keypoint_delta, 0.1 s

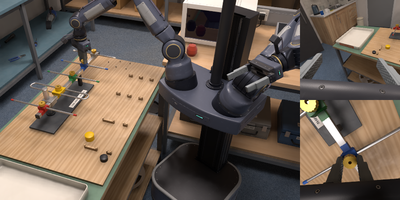R -348 825 1377, 0 100 0, -70 0 71, 27. L 296 551 793, -90 31 -32, -24 27 93, 110. Base. Camera 972, 1 62 78, 100 -1 0

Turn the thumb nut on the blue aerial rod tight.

R500500500501501487500501512 B500500500
